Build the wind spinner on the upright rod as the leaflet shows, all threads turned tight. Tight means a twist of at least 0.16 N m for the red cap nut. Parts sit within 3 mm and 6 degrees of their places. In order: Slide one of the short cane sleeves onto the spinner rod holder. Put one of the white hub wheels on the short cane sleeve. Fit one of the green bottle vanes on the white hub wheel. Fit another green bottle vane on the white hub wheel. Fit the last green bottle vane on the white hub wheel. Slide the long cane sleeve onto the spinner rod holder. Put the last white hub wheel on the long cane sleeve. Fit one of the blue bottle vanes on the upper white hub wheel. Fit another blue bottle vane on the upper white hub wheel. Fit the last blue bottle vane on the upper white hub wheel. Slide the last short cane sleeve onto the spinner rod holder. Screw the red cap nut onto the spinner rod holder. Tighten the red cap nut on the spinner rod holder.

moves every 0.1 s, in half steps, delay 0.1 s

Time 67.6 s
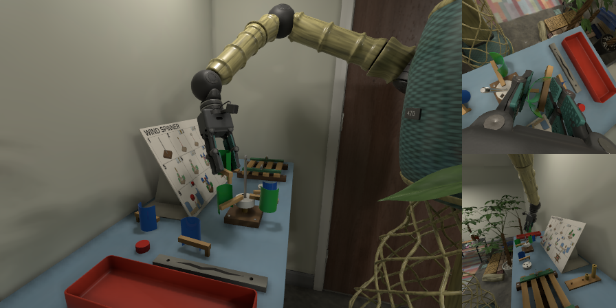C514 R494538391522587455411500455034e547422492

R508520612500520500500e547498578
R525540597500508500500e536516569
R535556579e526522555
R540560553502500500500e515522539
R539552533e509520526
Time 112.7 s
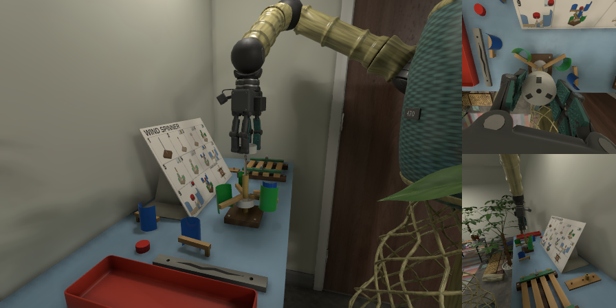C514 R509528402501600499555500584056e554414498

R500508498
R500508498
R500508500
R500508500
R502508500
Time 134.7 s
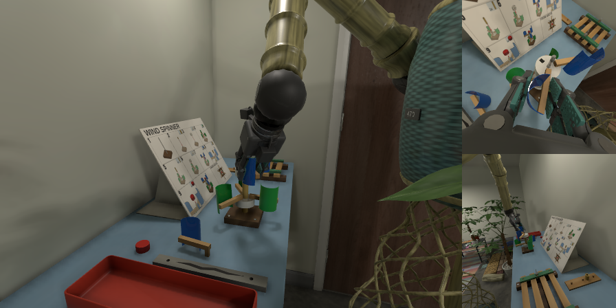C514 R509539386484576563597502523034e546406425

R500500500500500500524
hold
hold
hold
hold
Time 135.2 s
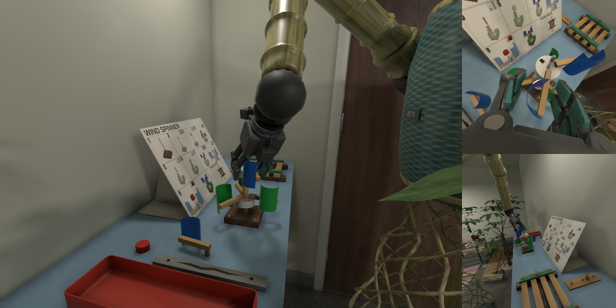C514 R509539386484576563597502523058e546406425

hold
R504488490
R507476480e506490498
R509460466e510484494
R511448458e516478489
R512438454498504500500e520474489
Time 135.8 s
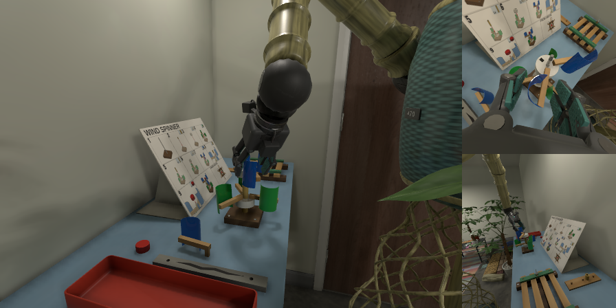C514 R510534382484576563597502523058e548404424

R507438458498512500500e516478493
R485450465494530498500e502500496
R461472471490548498500e482526499
R441506482488566500500e462554505
R430534494486580502500e450572512
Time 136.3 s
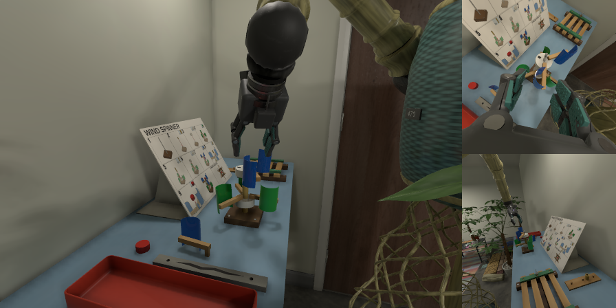C514 R508520371497579562600502502058e549402423

R428550500484586503500e449578520
R430554504484586505500e455574528
R434556504486586508500e461572535
R436560502488588512500
R438562500490586514500
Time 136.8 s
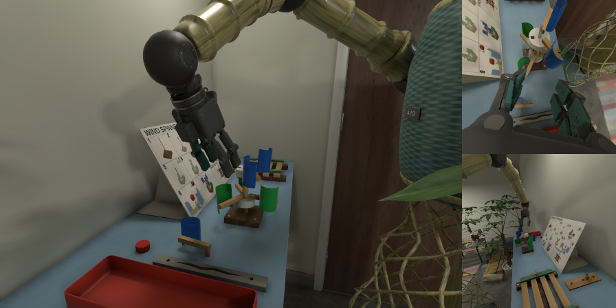C514 R489532370535586537571501430058e537422428

R442560500490586514512
R450558500493588516500e485532539
R456552500495586516500e491518538
R466544501497578516500e497502528
R472534501500570514500e501492518
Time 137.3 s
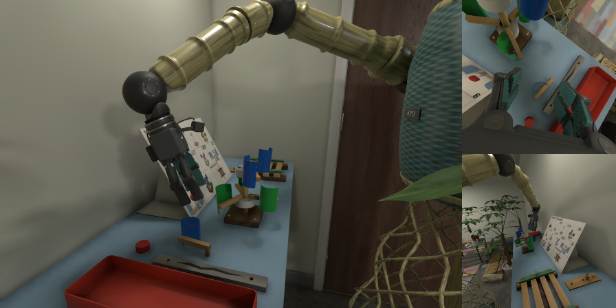C514 R475548370538592500498501400070e531434436

R480524501502550510500e502492508
R486516500502530506500
R492510500500514504500
hold
hold
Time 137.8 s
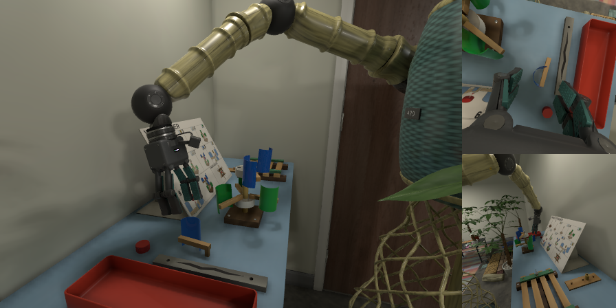C514 R469555370528595487458500409070e532433439

R502498500
hold
hold
R508522494500498500488
R516546491
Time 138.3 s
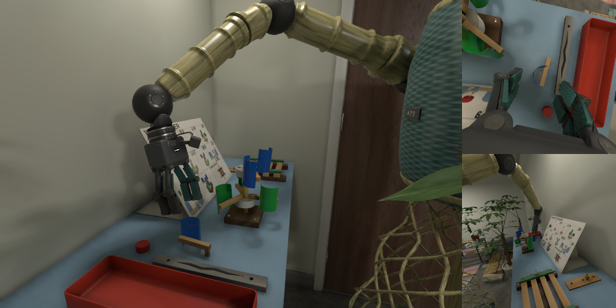C514 R469555370528595487458500409070e532432439

R520560489
R518562489
R518558491500498500500
R516546493e492528496
R510534494500500500500
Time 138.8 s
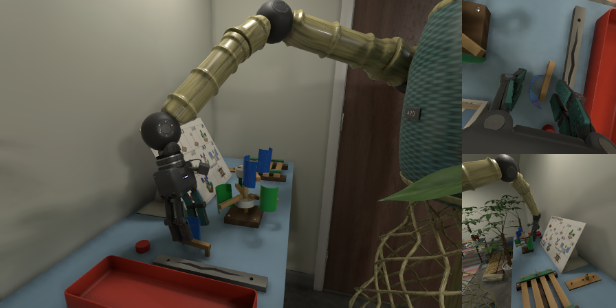C514 R474571367528595488459500409058e529440435

R508524496
R504512498
R502504500
hold
R500500500500500500474
hold
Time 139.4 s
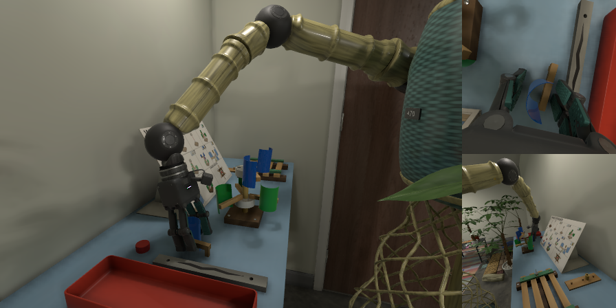C514 R476575367528595488459500409058e529443435

hold
hold
hold
hold
R500500500500500500497
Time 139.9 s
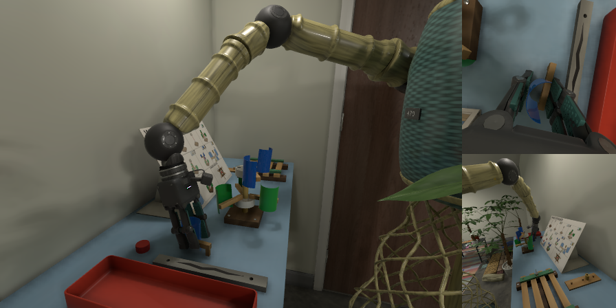C514 R476575367528595488459500409034e529443435

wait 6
R500500502
hold
hold
hold
R500486500
R500468506
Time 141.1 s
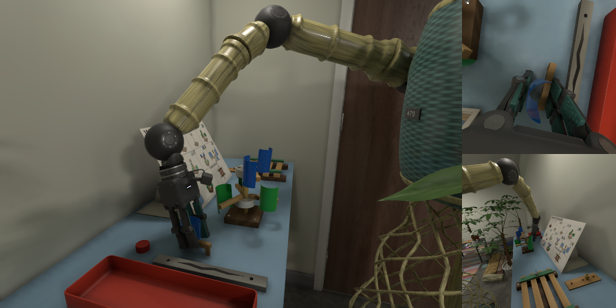C514 R476575367529595488459500409034e529443435

R499448522
R497432542500498500500
R494418562500496500500e520440553
R493408576500494500500e524438567
R503410584500492500500e530436571
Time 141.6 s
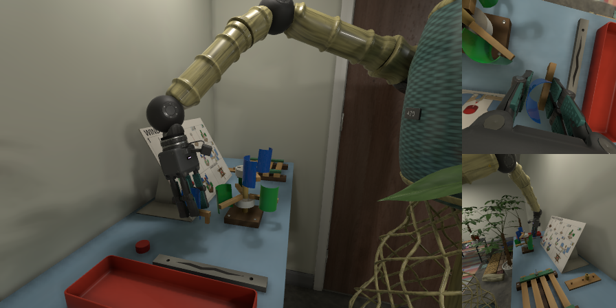C514 R475558378528595488461500408034e532432443

R515416591502490500500e536432571
R531428593502490498500
R541442591500490498500
R543458582500490498500
R540468567502490498500
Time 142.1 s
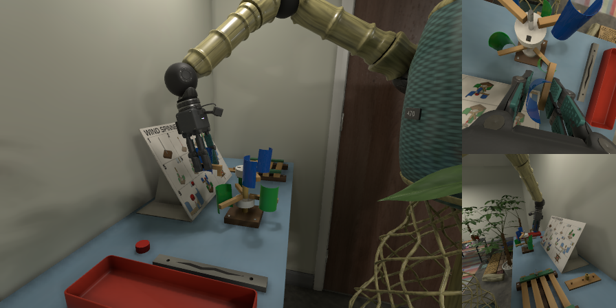C514 R482538402529595490469499405034e542413462

R530480549e525476539
R521488533502496498500
R509494516
hold
hold
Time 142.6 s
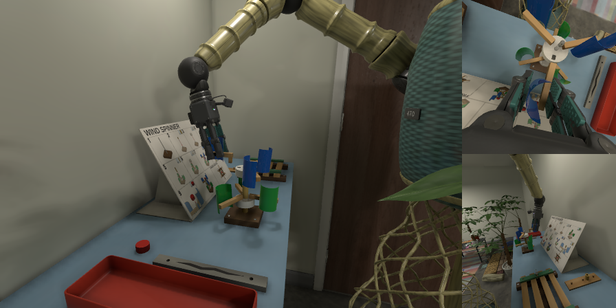C514 R488534411530595492473500404034e549407472

hold
hold
hold
hold
hold
hold
